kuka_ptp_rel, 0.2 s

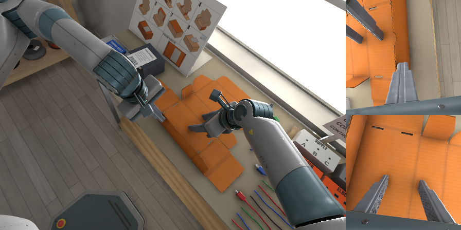R joints 107 19 -115 80 -53 54 -42, 689 14 19, 1 43 -90, 100 -1 0, 64. L joints 102 40 -90 123 84 -76 -6, 573 104 69, 33 -22 -92, -94 -3 -33, 0. Torso joints 606. Base. Camera 389 -88 601, 37 29 -88, 74 -67 9

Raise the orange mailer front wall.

R: PTP_REL {A1 -0.02, A2 0.02, A3 0.02, A4 -0.04, A5 0.02, A6 0.02, A7 -0.05}
R: GRIP(65.0)
L: PTP_REL {A1 0.41, A2 -2.49, A3 1.07, A4 -9.90, A5 9.07, A6 -3.14, A7 -8.27}
